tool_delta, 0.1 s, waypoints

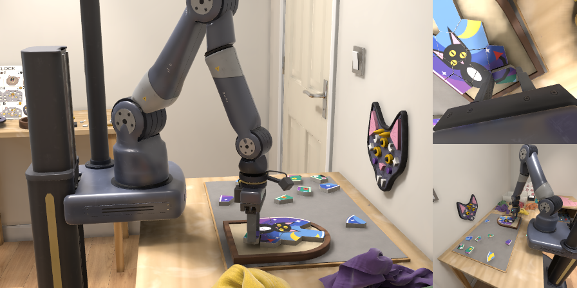R 84 552 1226, 0 100 0, -21 0 -98, 49. Base. Camera 611, 0 26 97, 100 1 0

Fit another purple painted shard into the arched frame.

R503495508500500500496 B500500500
